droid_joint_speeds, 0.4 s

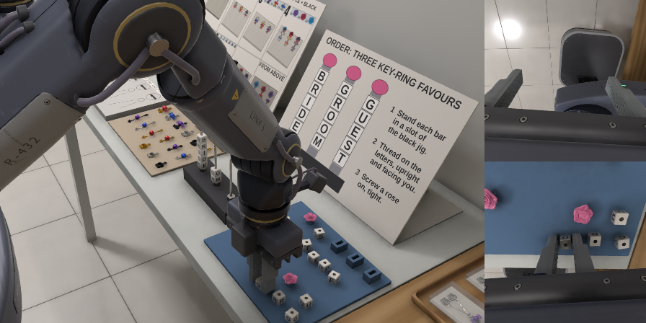R joints -6 52 -1 94 -31 40 18, 501 -149 22, 0 0 -100, 21 -98 0, 19. L joints -15 -10 -2 132 -22 65 24, 262 217 230, 0 0 -100, 0 -100 0, 110. Torso joints 530. Base. Camera 230 -654 615, 35 75 -56, 91 -42 0

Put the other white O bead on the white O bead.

[-0.01, -0.02, 0.01, 0.00, 0.01, 0.02, 0.00, 0.93, 0.00, 0.00, 0.00, 0.00, 0.00, 0.00, 0.00, 0.00, 0.000, 0.000, 0.000, 0.000]
